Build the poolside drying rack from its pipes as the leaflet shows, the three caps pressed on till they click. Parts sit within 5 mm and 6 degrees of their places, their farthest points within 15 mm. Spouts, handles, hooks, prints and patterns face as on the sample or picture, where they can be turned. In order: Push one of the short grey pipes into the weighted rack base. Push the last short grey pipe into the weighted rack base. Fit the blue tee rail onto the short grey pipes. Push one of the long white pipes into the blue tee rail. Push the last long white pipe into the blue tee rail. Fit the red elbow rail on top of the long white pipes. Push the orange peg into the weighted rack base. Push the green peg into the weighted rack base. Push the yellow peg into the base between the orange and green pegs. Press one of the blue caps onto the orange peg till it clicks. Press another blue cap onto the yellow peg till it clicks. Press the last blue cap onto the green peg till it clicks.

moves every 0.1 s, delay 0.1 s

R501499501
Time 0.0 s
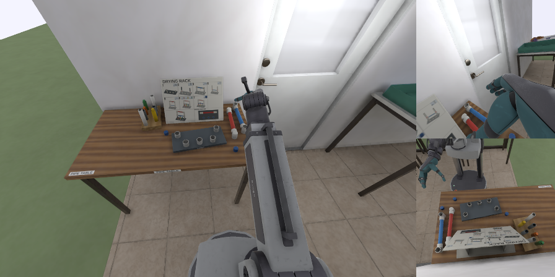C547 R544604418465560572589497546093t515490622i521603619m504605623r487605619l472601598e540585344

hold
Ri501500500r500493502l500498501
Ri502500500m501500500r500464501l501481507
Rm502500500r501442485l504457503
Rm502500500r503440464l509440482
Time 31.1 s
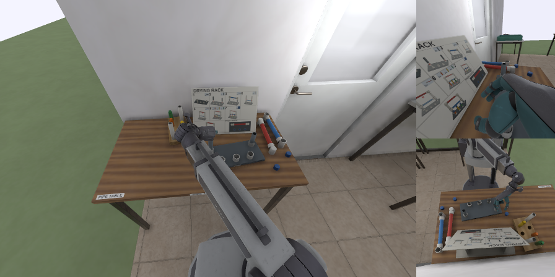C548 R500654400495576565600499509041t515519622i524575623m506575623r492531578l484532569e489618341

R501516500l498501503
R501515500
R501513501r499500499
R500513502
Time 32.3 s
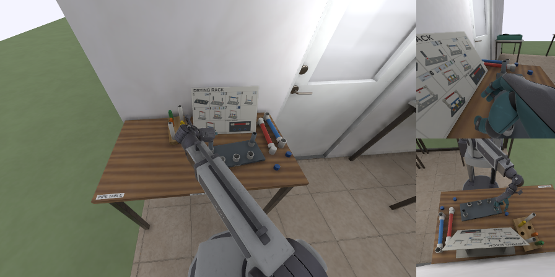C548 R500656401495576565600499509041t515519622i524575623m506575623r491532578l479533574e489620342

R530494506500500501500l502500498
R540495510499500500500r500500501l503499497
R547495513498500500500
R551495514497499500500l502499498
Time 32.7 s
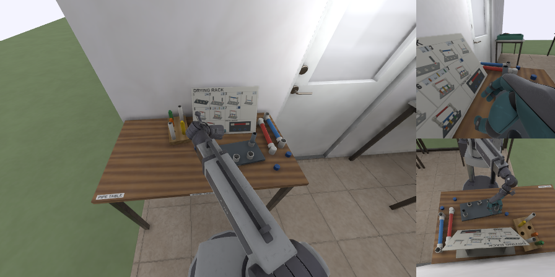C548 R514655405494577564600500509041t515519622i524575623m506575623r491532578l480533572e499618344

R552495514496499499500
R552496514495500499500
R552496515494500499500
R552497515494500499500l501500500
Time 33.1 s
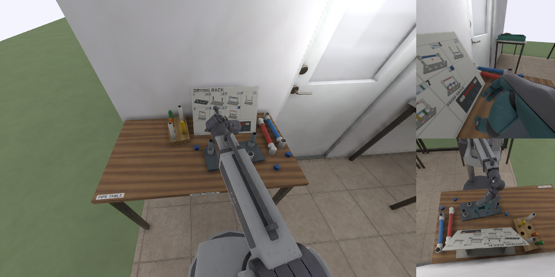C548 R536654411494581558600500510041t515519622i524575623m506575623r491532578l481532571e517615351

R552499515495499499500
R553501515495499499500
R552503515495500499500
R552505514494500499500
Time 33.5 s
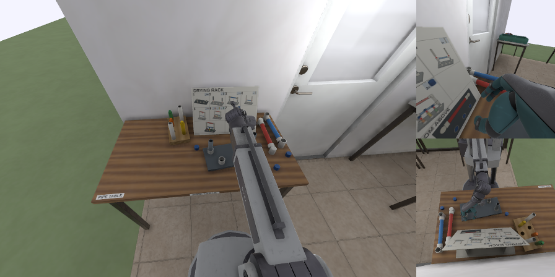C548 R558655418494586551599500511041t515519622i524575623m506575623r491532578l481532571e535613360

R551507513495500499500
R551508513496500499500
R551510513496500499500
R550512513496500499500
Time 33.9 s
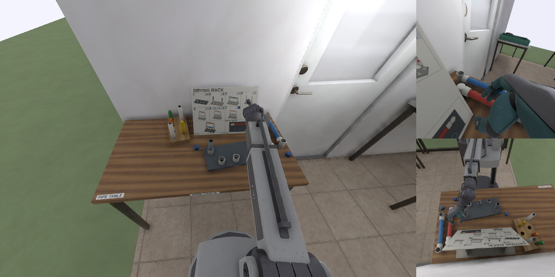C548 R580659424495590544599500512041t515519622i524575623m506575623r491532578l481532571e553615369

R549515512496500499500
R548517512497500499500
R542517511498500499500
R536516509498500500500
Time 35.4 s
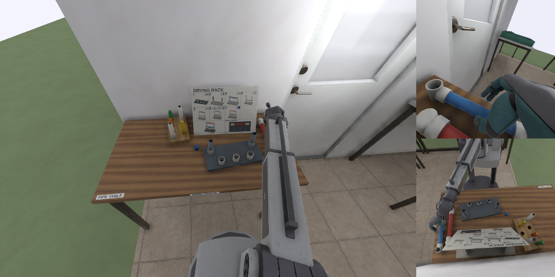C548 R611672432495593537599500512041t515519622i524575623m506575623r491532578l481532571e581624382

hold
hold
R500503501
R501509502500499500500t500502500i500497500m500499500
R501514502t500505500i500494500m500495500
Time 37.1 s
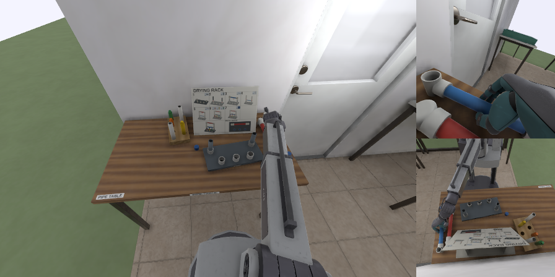C548 R611680433495593537599500513021t515528622i524564623m506564623r491531575l482532568e581632383

Rr500499496l502500496
Rr500499496l501499496
Rr500499496l501499496
R500497499
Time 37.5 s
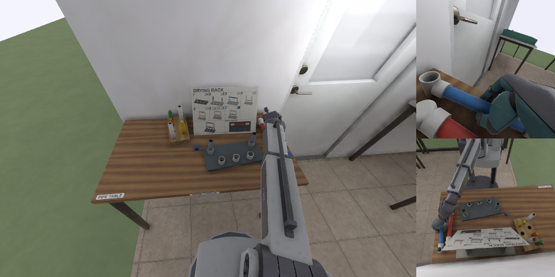C548 R611680433495593537599500513021t514528622i524564623m507564622r492530572l483531563e581632383

R500489499r500499496l501500497
R500480497500499500500
R500471488500497500500t503517495r500500496l501500498
R500464477500495500500
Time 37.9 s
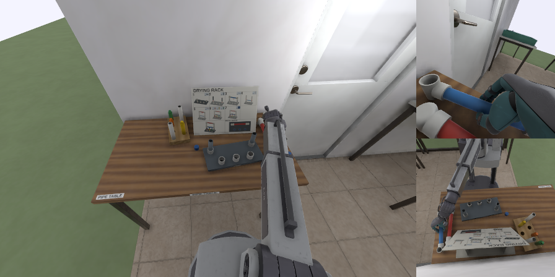C548 R611677433495593537599500514021t514528622i524563623m507564622r492529568l483530559e581629382

R498462467500491500500t504517494r500500496l500501499
R495465461500488500500
R491469462500485500500
R487473466500482500500
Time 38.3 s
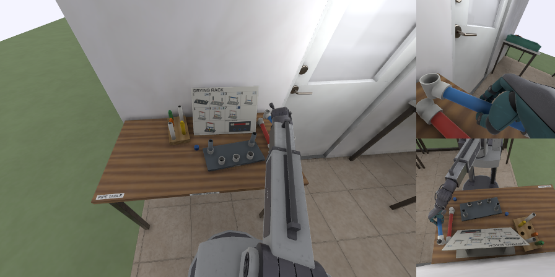C548 R609662420490593536597500526021t515528622i524563623m507564622r492529565l483531557e582616367

R484479472501481500500
R481484478501481500500
R479487483500482500500
R478489488500482500500
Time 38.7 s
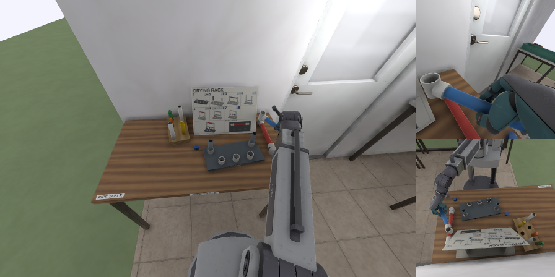C548 R602653408481593532586500551021t515527622i524563623m507564622r492529564l483531557e582610351

R477491491500481500500
R476492492500481500500
R475493494500482501500
R474494496500482501500
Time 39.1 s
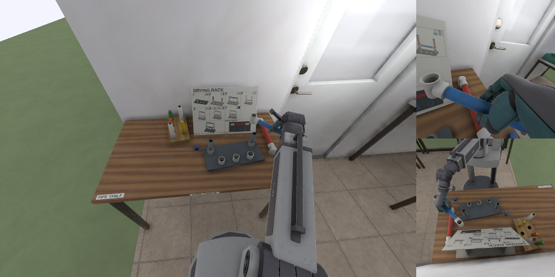C548 R592650404474593526569499572021t515527622i524563623m507564622r492529564l483531557e581607344

R473496497500481501500
R472496498500481500500
R472496498500482500500
R472496498500482501500
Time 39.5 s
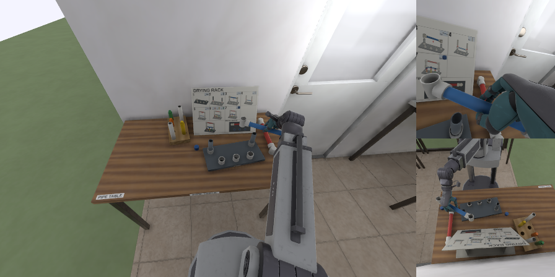C548 R580649402468593517547499588021t515527622i524563623m507564622r492529564l483531557e579606343

R471496498500481501500
R470496499500481501500
R468495498500481501500
R467495498500482500500
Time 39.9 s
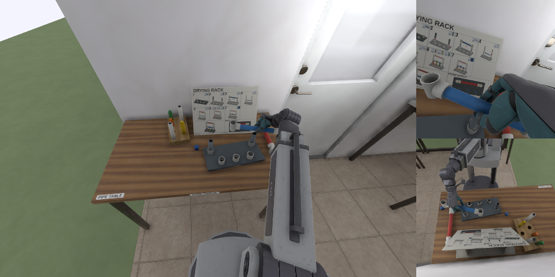C548 R567648401464593508521500598021t515527622i524563623m507564622r492529564l483531557e576605345

R465495497500482500500
R463495497500482501500
R462496497500484501500
R464496497499486501500
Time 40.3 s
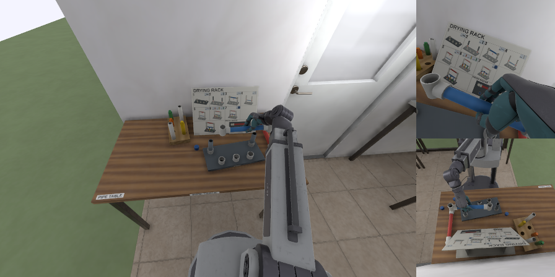C548 R552647400464593498494499600021t515527622i524563623m507564622r492529564l483531557e571604348

R471496497499490501500
R482497498500494500500
R492498499
R498498499
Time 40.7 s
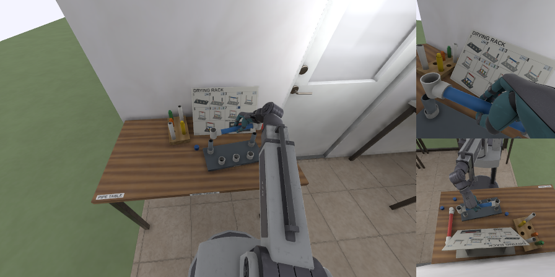C548 R540646399464593492478500598021t515527622i524563623m507564622r492529564l483531557e564603351

R500498499500500501500
hold
hold
hold
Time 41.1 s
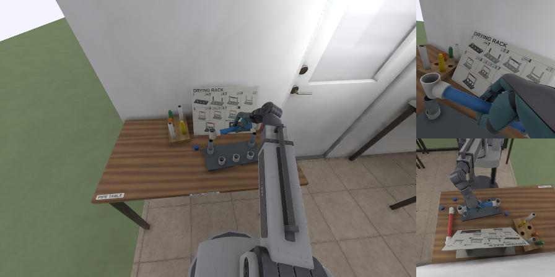C548 R539646399464593492478500598021t515527622i524563623m507564622r492529564l483531557e564603351

hold
R499500493500501502500t504518494i498490498m499494498l501500500
R497503488499501503500
R497506489499501503500
R498508493499501503500
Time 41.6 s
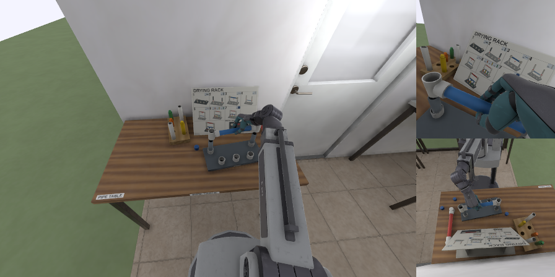C548 R538647396461592491479500598021t516527622i523564623m506563622r492528564l483531556e564605349

R499508496
R500507498
R501507499
R501506499
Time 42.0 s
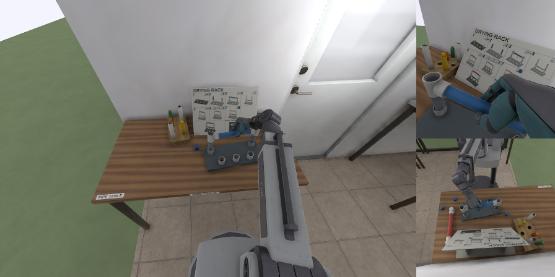C548 R537652395459591491480500598021t516527622i523564623m506563622r492528564l483531556e564609348

R501503499
hold
R501499499500501500500
hold
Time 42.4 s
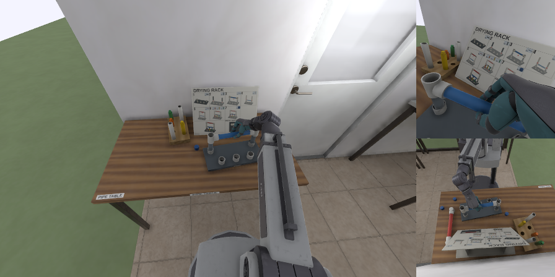C548 R537653395459591491480500598021t516528622i523564623m506563622r492528564l483531556e564610348

hold
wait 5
R501503498
R501508498501500500500t503517495
R501510498
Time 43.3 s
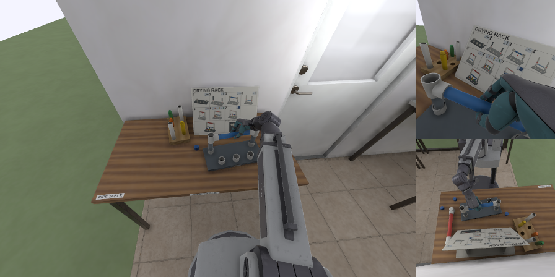C548 R537654394459591491480500598021t516528622i523564623m506563622r492528564l483531556e564611347

R501509498
hold
R501501498
hold
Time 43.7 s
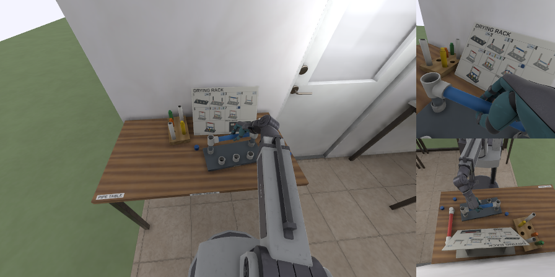C548 R537658394459591492480499598020t516528622i524564623m506563622r492528564l483531556e564614347

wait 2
R501499499t501509498i499495499m500497499
R501498499t499500500i500501500m500501500r500499500
R501497498t500499500r500500501
R501496498r500501500
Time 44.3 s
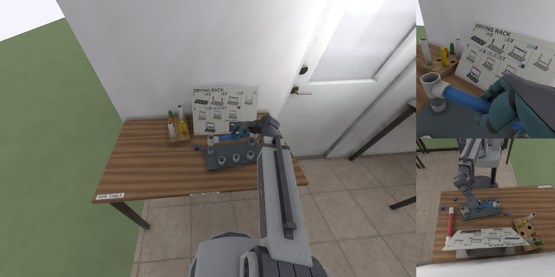C548 R537658394459591492480500598023t516527622i524565623m506565623r492528564l483531556e564614347

R501496499t500499500i499500500m500500499r500500499
R501496499500499501500i500501500m500501500r500500499
Rt500495500i500505500m500505500r499500500l500500501
R500498499t500492500i500514499m500510500r499501506l500500502
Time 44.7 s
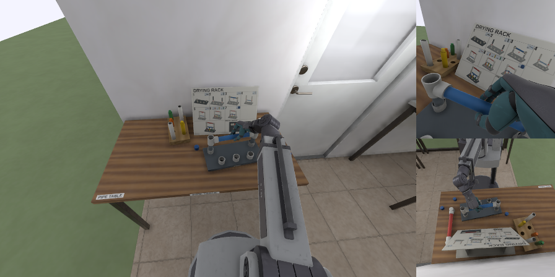C548 R538657394459591491479500598026t515526622i524567623m506567623r492528565l483531557e564613347

Rt500494500i500509499l499500508
Ri500504499m500505500r500500504l500499508
Rr500501504l500501509
hold
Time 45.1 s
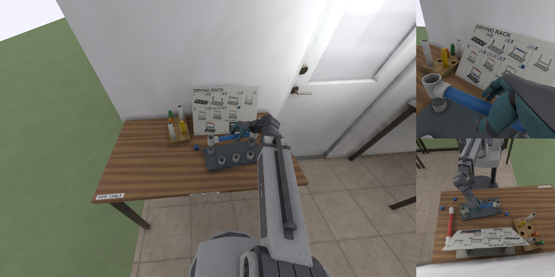C548 R537657394459591491479500598042t515519622i524576623m506576623r492529571l482530564e564613347

Rr500501503l500502505
Rt500501500r500501503l500501502
Rr499501503l500501502
Rl500501502
R498495500500501500500
R495488501500502500500
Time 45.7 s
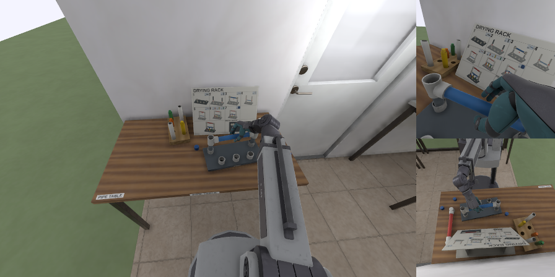C548 R537657394458591491479500598041t515520622i524576623m506576623r491531577l482532569e564613347

R490483502500503501500l501500501
R484483503500505502500
R477484504500508503500
R471484506500511503500
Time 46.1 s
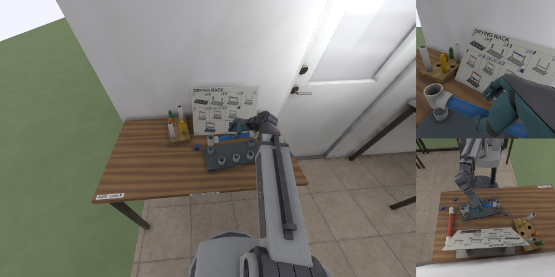C548 R533652395457590493484500599041t515520622i524576623m506576623r491531578l482532570e560609347

R465484508500514504500
R462487508500516505500
R462490506501517506500
R462492505501517506500
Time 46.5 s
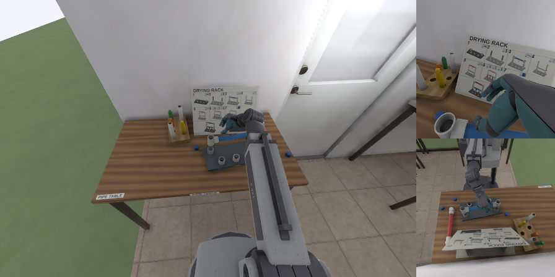C548 R518646399452588502504500600041t515520622i524576623m506576623r491531578l482532570e546606345

R463494505501518506500
R464495504501518505500
R464496502502517505500
R464497502502517505500
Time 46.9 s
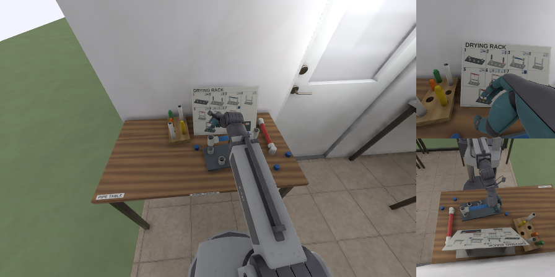C548 R502644402448584516530500595041t515520622i524576623m506576623r491531578l482532570e529606342

R463499501502517505500
R463500500503517505500
R462500499503517505500
R460500499503518505500
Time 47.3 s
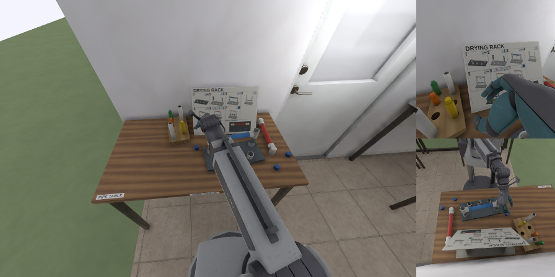C548 R486643404448579533553499585041t515520622i524576623m506576623r491531578l482532570e510608339

R458500500503518504500
R454501500503517504500
R455501500503515504500
R457501501503512503500
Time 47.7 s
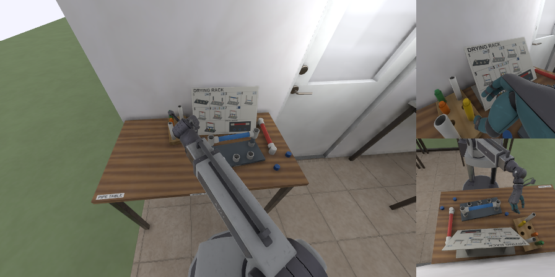C548 R468644404454574549573499569041t515520622i524576623m506576623r491531578l482532570e487610338

R467500501502509502500
R477499501501505501500
R487499500501502501500
hold
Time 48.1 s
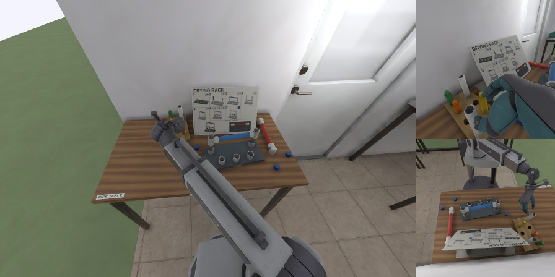C548 R453645405460571558582499558041t515520622i524576623m506576623r491531578l482532570e469612340

R500498499500500500500
hold
hold
hold
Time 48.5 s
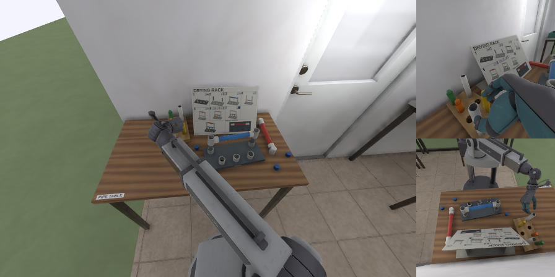C548 R451645405460571558582500557041t515520622i524576623m506576623r491531578l482532570e467612340

hold
hold
R502498499
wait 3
R497500505
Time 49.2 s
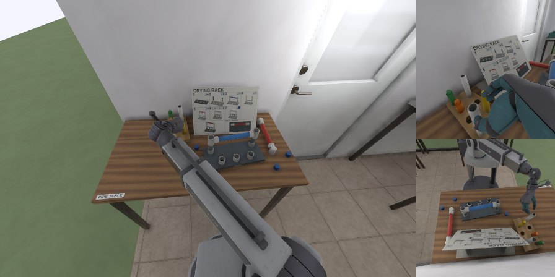C548 R452645405460571558582500557041t515520622i524576623m506576623r491531578l482532570e468612340

R494504510t500502500i500499500m500499500
R492510513t500505500i500496500m500496500
R492514511500500501500m500496500
R495514507t499504500i500496500m500496500
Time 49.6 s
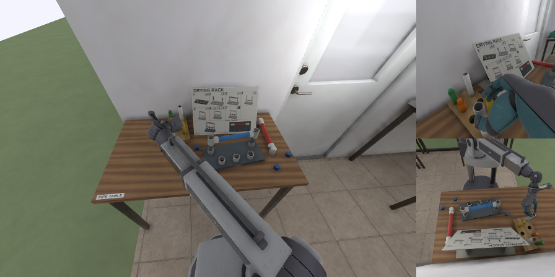C548 R449649410460571558582500557036t516523622i524574623m506573623r491531578l482532570e465614343

R499511502t499504500i500496500m500496500
Rt500504500m500496500
R501500499t500504500i500496500m500496500
Rt500504500i500496500m500496500
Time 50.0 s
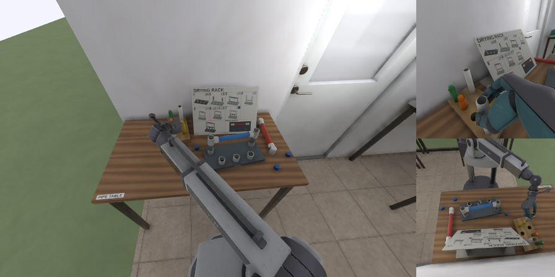C548 R448653411459571558582500557026t515527622i524569623m506568623r491531578l482532570e464619346

Rt500504500i500496500m500496500
Rt500499500i500496500m500501500
Rt500504499i500499500m500499500
Rt501511496i499497499m500495498r501499497l501500498
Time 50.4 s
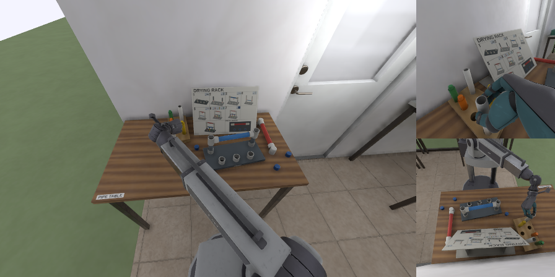C548 R448653411459571558582500557024t515527623i524566623m506567623r491531578l482532570e464619346

Rt502518494i499494498m500492497r501499496l502499496
Rt502517494i499492498m500492497r500499496
Rm499491497r500499496l502499496
Rr500499496l501499496
Rt501516495r500499496l501499496
